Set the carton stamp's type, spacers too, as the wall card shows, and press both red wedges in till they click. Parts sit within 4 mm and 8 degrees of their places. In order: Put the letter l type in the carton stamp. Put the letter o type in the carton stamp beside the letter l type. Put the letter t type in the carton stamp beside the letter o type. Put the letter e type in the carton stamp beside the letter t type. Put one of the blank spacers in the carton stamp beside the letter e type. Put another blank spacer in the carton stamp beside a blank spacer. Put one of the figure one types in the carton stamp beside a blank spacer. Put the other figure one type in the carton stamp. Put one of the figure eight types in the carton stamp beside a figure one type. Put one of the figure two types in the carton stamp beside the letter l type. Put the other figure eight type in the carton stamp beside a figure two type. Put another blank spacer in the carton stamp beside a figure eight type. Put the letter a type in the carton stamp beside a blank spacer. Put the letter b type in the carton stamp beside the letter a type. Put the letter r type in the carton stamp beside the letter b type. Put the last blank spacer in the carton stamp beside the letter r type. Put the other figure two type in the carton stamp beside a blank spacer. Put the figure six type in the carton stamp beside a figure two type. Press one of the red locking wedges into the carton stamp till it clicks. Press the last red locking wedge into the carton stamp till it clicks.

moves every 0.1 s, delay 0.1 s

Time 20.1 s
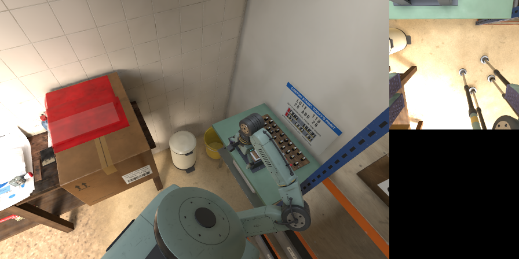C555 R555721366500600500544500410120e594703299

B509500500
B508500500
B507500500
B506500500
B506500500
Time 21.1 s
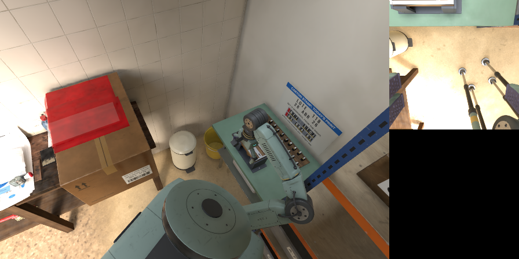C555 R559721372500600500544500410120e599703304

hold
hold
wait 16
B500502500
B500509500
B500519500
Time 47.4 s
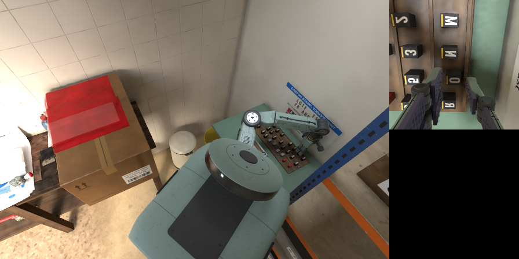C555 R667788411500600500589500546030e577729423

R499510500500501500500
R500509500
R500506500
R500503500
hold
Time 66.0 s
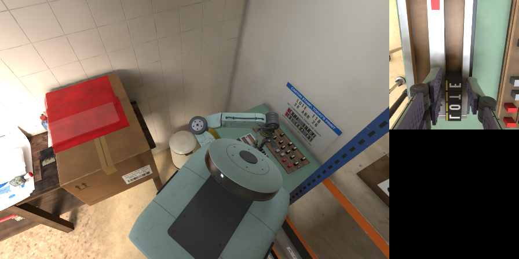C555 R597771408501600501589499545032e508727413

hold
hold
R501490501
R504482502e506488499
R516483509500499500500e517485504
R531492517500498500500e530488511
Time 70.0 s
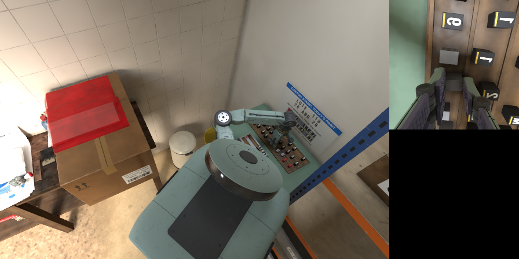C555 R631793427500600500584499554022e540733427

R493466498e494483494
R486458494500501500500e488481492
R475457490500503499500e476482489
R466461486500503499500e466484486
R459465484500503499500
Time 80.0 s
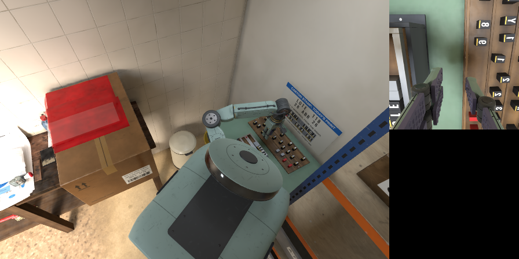C555 R615769429500600500590501543030e525725420

R543527526501501499500e540512513
R534531520501501499500e532516511
R524532514501501499500e520517508
R512528508501501499500e509514505
R504521503
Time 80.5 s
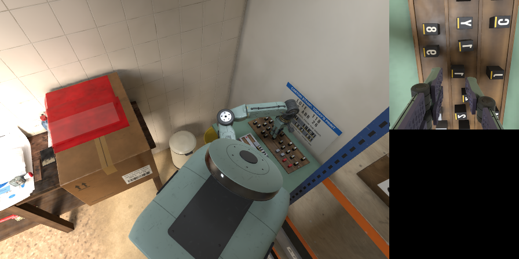C555 R633784439500600500591501541030e544731427

R500511500
hold
hold
hold
R499504500
R499508500
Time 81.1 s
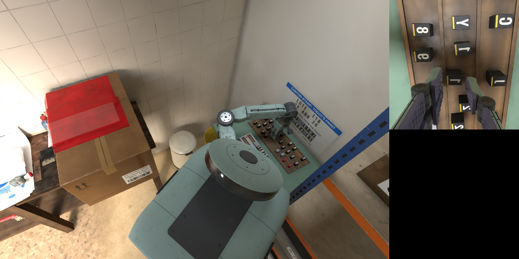C555 R633788440500600500591500541030e544734427

R500510501
R500509501
R500507500
R500504499500500500487
hold
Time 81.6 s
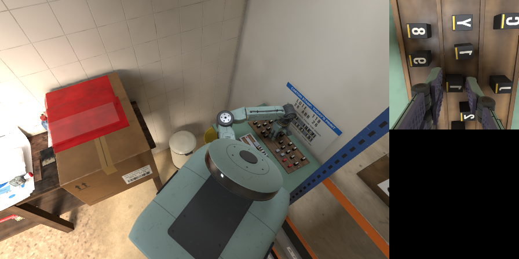C555 R633793440500600500591500541030e544736428

hold
hold
R500498500
R500488500
R499475500e500487497
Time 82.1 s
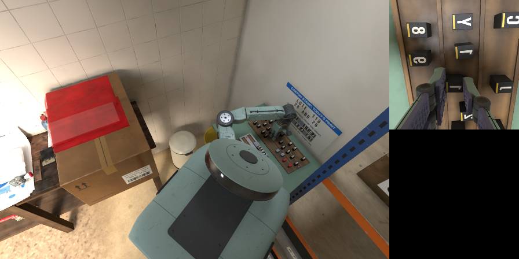C555 R633792440500600500591500541022e544736428

R491464496e493480494
R481459492e483479492
R468459486500499499500e469480489
R458463481500498499500e458482485
R453467478500498499500
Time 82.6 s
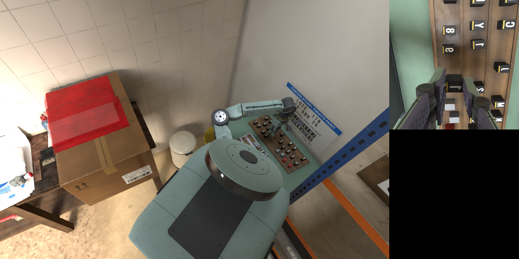C555 R623773435502600501591498542022e536727424

R452470477500499499500
R449477477500499499500
R449486477500499499500
R456497480e458506478
R465506483499499500500e465507480
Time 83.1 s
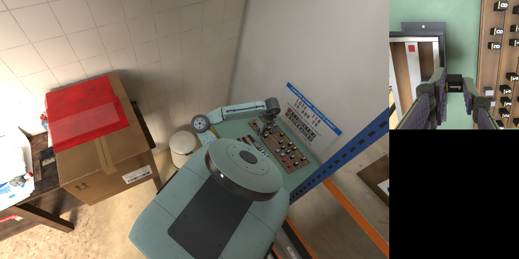C555 R597761423505600503590494544022e511724414

R480513491e479509489
R492516497e491510497
R499512500
hold
hold
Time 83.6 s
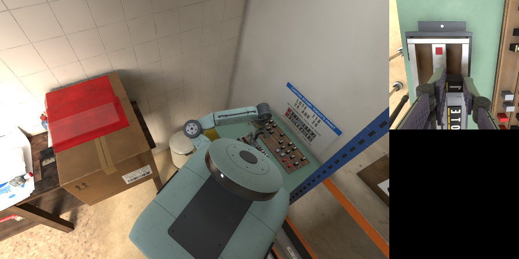C555 R590766420505600502589495544022e501728408

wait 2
R500501499
R501503498
R501505498
R501506499
R500506500
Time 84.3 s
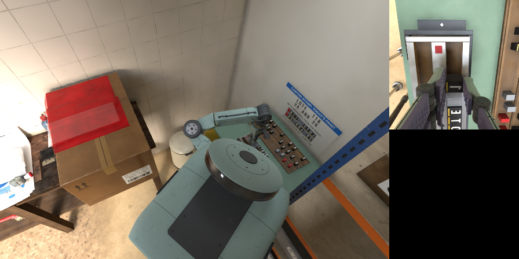C555 R591768419505600502589495544022e501729408

R500506500
R501505500499499502500
R501504500499499504500
R502502499499499504500
R502502499499500502510
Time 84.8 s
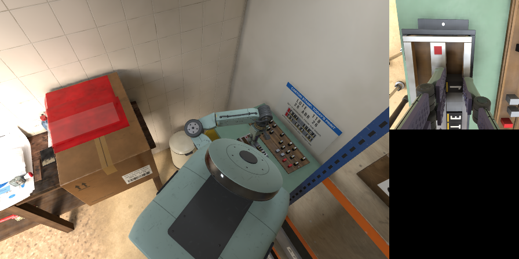C555 R591770419502600501589498545022e502729409

R501501499499500501508
R500500500
hold
hold
hold
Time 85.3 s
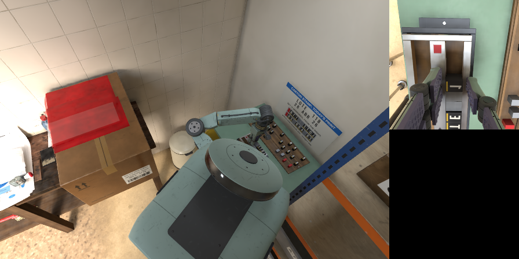C555 R591771419500600500589500546031e503728410

hold
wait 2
R501491500
R503482502
R513482511
R526490521500499500500
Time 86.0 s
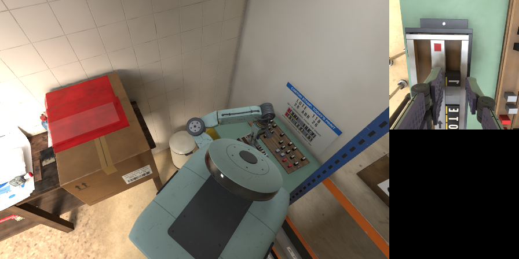C555 R592767419500600500589500546030e504727410

R537501529e536493518
R543509534501499500500e541497520
R545516536501498499500e543503520
R545521536e543508519
R544524535501498499500e544511517
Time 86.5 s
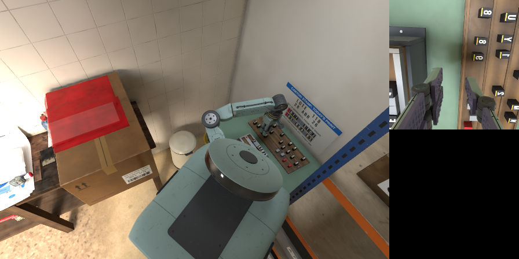C555 R613769436500600499588501548030e524724420

R542526534e542512514
R535530528501498500500
R525532520
R514529511
R504522504
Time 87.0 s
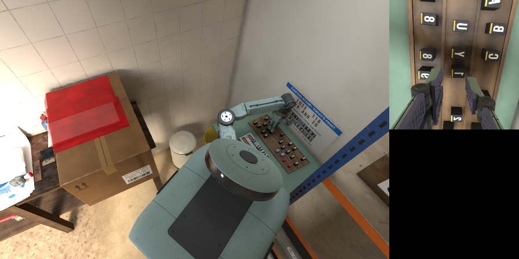C555 R631784451499600499586501550030e544732427

R500512500
hold
R500500500
hold
R500501500
R500504500
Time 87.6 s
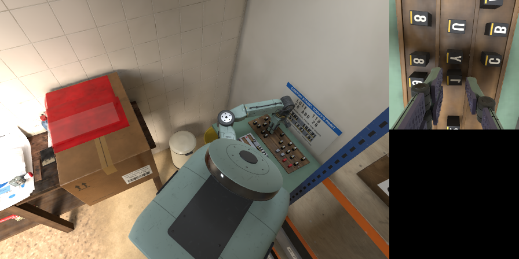C555 R631788451500600500587500550030e545735428

R500508500
R500510501
R500510500
R500507500
R500504500500500500487
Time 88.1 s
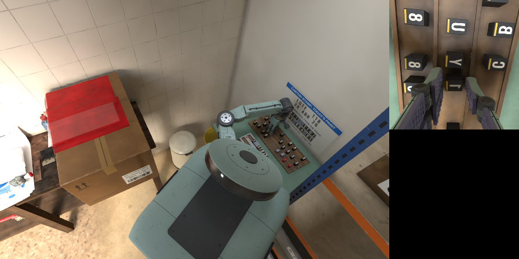C555 R631792451500600500587500550030e544737428

hold
hold
hold
hold
hold
R500498500
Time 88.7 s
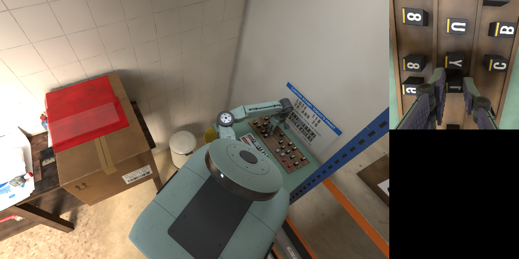C555 R631793451500600500586500550022e544738428

R500487500e500490498
R499474499e499484496
R491462494500500499500e491480494
R481459488
R467461480501501499500
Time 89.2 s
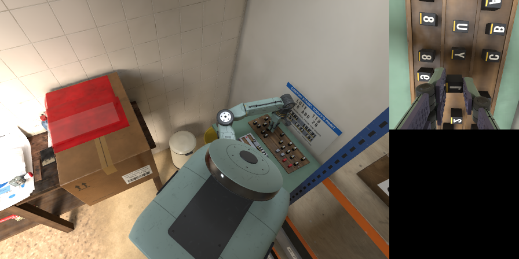C555 R629781449501600500586499550022e543732427

R458466473501502499500
R453468469500502499500e451485481
R452471469499502499500e453486478
R450476468499502499500
R451485468499502499500
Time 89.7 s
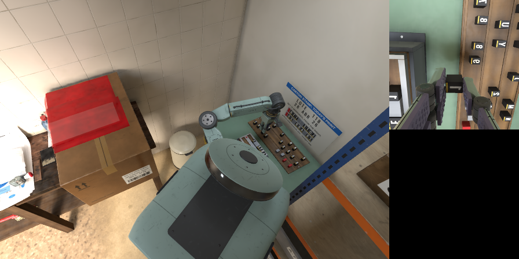C555 R606763435504600503588495547022e520724418

R456495472500502500500
R465505478
R480513487499501500500
R493517495
R499512499
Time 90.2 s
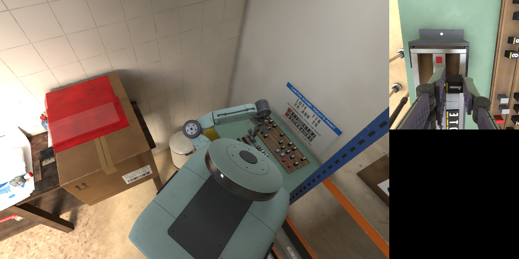C555 R588764423505600503589494545022e500728408

hold
hold
hold
R500501500
R500503499
R500504498
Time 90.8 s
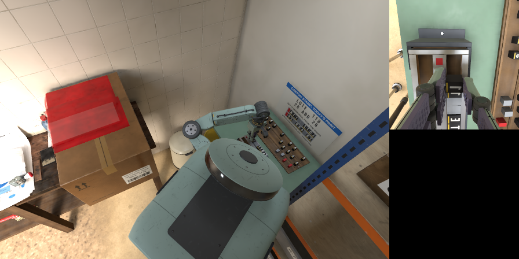C555 R589767423505600503589494545022e499730408

R500505499e499500499
R500506500e499500499
R500506500
R501506500499500502500
R501505500498500504500
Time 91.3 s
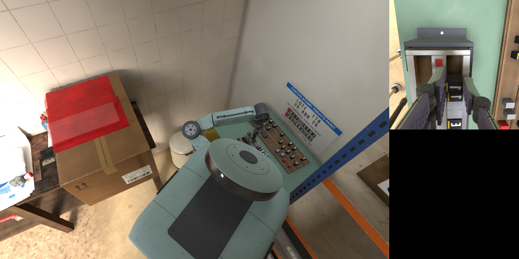C555 R589769423505600503589494545022e499730408

R502503500498500504500
R502502499499500502510
R501501499499500501508
hold
hold
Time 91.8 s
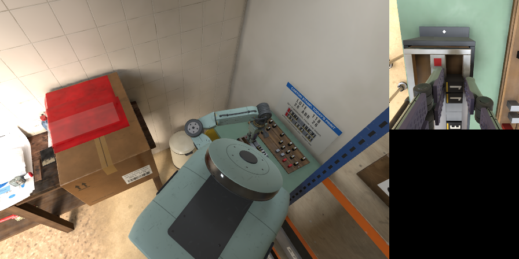C555 R589771423500600500589500545029e502729410

hold
hold
R501490500
R504481503
R514483514
R525491526500501500500
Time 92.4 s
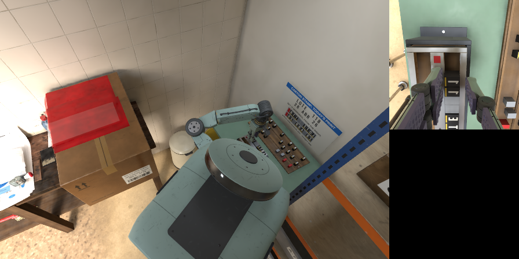C555 R591766424500600500589500545030e503727410

R534504535e535496519
R539514540501501500500e539501521
R540524541501501500500e540507521
R537532538
R529538530501501499500
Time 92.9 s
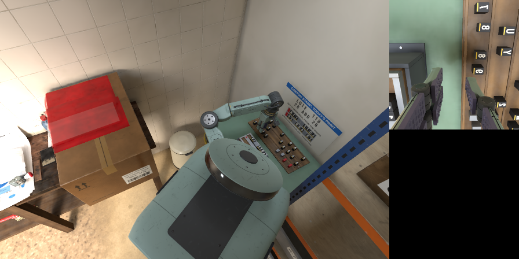C555 R607770441499600499590501544030e522727420

R522539522
R512532512
R505523505
R500513500501501500500
hold
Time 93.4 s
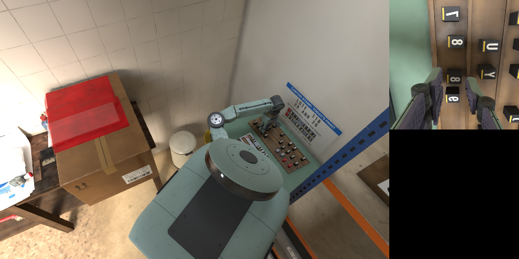C555 R617788451500600500590500543030e531736426

R500501500
hold
hold
R500503500e498498499
R500507500
R500509500
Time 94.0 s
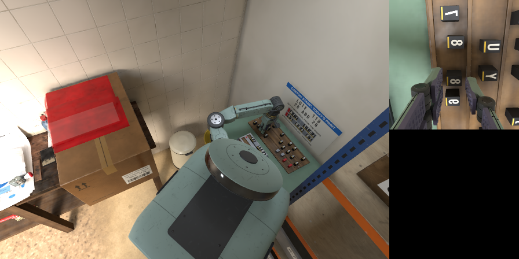C555 R617789451500600500591500542030e531737426

R500510500
R500507500
R500503501
R500501500
hold
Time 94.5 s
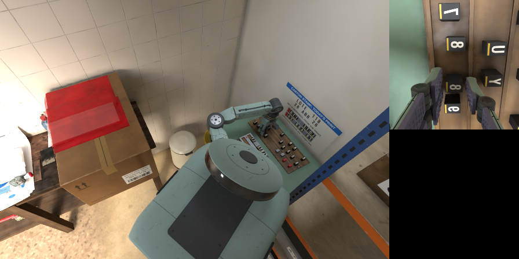C555 R617793451500600500591500542030e531738426

R500500500500500500487
hold
hold
hold
hold
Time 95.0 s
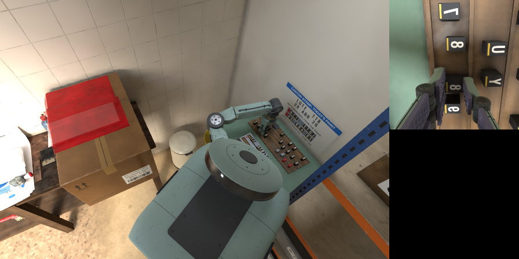C555 R617793451500600500591500542022e531739426

hold
R500499500
R500490500
R499478499
R495465496e496482495
R489459491500499499500e490478492
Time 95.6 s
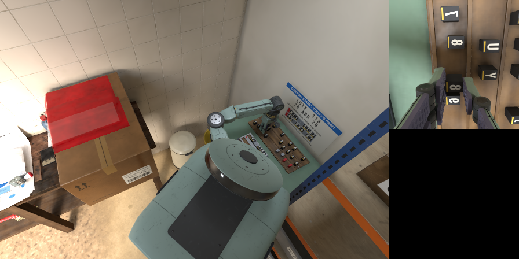C555 R617787451500600500591500542022e531737426

R480456484e480478488
R471459478500499499500e470482484
R466464474500499499500e465485481
R464468471500499499500e464487479
R462478470500499499500
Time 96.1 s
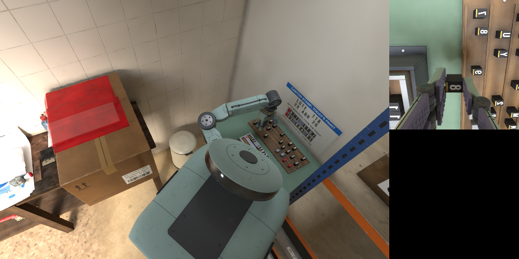C555 R603765440503600502590497544022e519726418

R462489470500499499500
R467500474500499499500
R475508480
R487514490
R496515497499500500500e493506497
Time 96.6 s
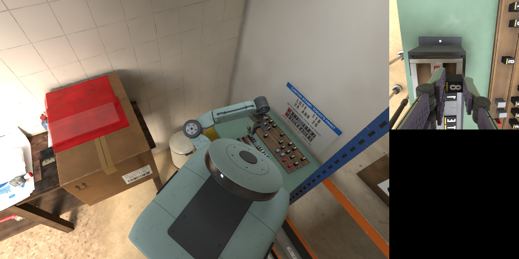C555 R588762428505600503589494545022e500727408

R500510500
hold
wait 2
R499501499
R499503498
R500504499
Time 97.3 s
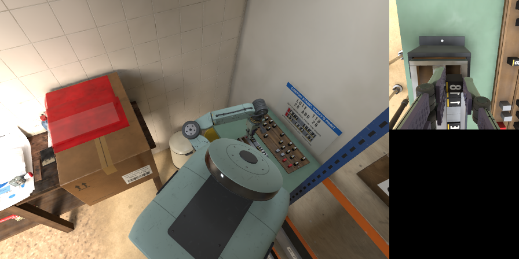C555 R587766427505600502589495545022e499729407

R500505500
R500506500
R500506499
R501506500499500502500
R501505501498499503500
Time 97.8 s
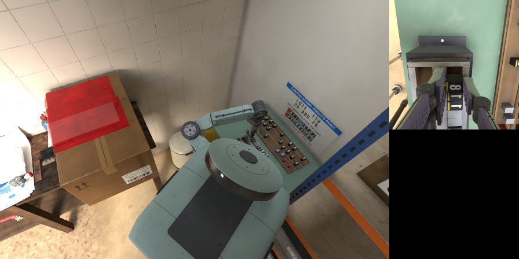C555 R587769426505600503589494545022e498731407

R502503500498499503500
R502502498499500503510
R502501498500500502508
hold
hold
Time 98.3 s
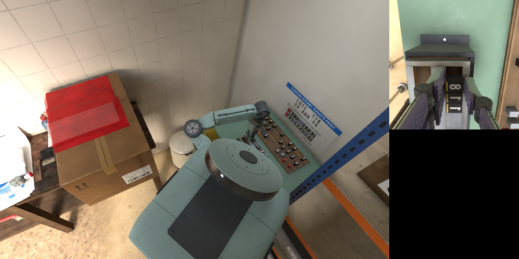C555 R588771426500600500589500546028e501729409

hold
hold
R501490500
R505481499
R520483498
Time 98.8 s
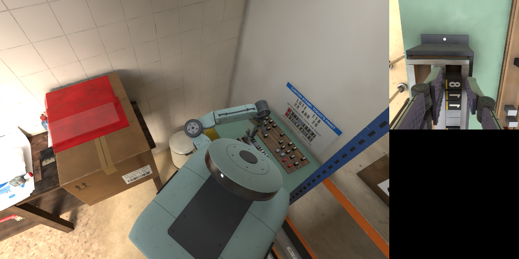C555 R588769426500600500589500546030e501729409

R537491497
R551500496500499500500e544485520
R560507495500498500500e552487521
R562515495e556494521
R561520495500499499500e554500518
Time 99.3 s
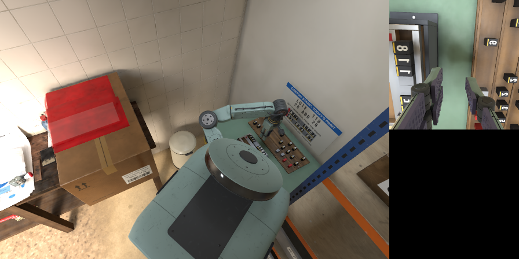C555 R611767424499600500588501547030e520722417

R561523495500498499500e555503515
R557525495e553507512
R549530496501499499500e545512510
R537533497501499499500e533513507
R520530499
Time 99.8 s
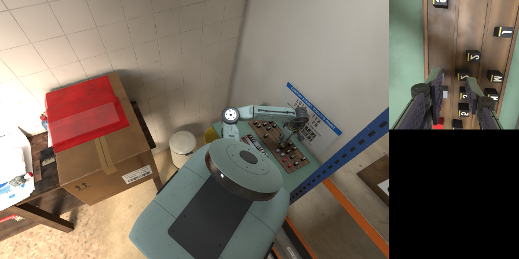C555 R640780422499600500587501549030e549724425

R507523500
R500513500
hold
hold
hold
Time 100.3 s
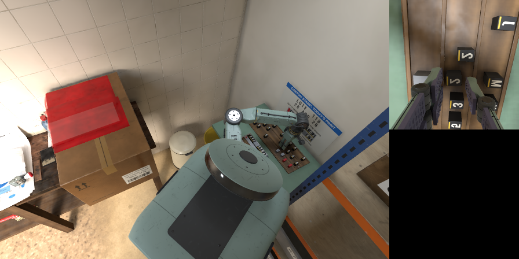C555 R644788421500600500587500550030e554728426

R500503500
R500507499
R500510499
R500510500
R500507500
R500504500500500500487
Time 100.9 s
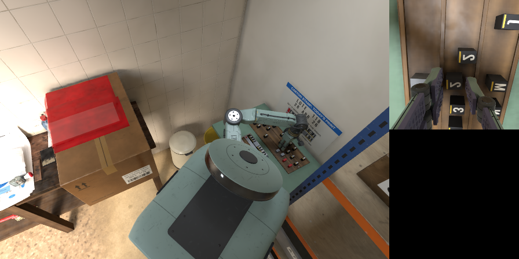C555 R644792421500600500587500550030e553730427

hold
hold
hold
R500498500
R500488500
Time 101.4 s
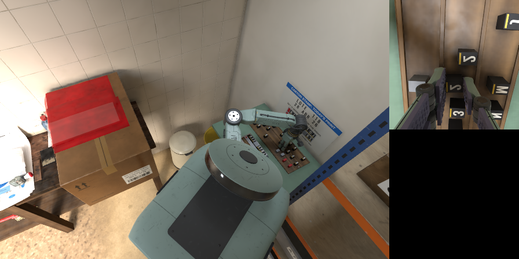C555 R644793421500600500587500550022e553731427

R499476499e498486496
R492466496
R483460491
R471460485
R461464479500501500500e463481489
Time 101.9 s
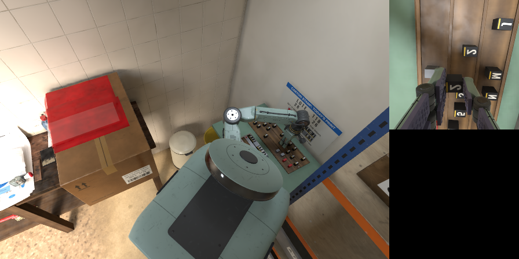C555 R640779419500600500587500550022e550724425

R455469477499502500500e459484487
R453471475
R452476474499501501500
R450483473
R448491473499502501500
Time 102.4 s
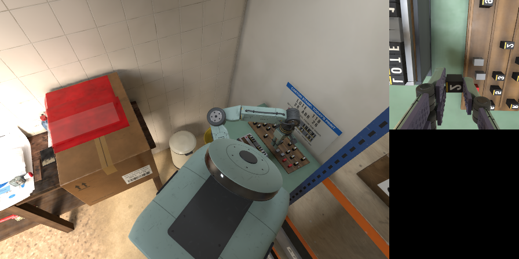C555 R620764409502600501588498548022e528717418

R449498473
R456504477e461511484
R467508483499501502500e471509487
R482513490
R494516496
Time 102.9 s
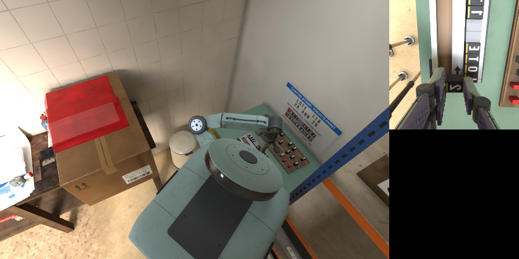C555 R594762395501600501589499546022e507721410

R499511499
R500504500
hold
hold
hold
R500502499
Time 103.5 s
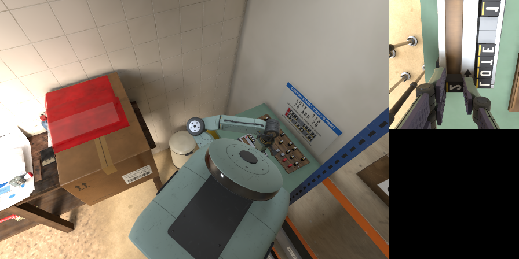C555 R592766394500600500589500545022e505724410

R500504499
R500505499
R500505500
R500506500
R500506500
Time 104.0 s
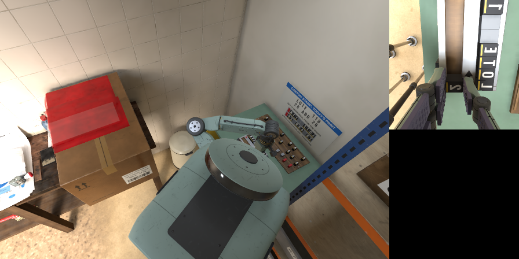C555 R592769393500600500589500545022e505724410

R500505500
R500503499
R501502498500500500510
R501501498500500500508
hold
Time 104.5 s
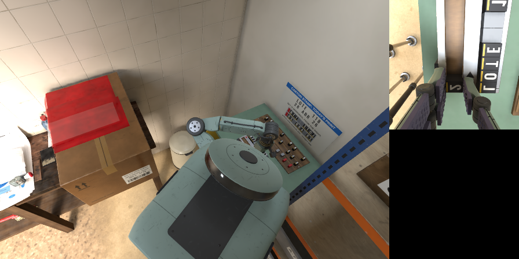C555 R592771393500600500589500545024e505725410

R500500500
hold
hold
R500491501
R501482503
R504483515
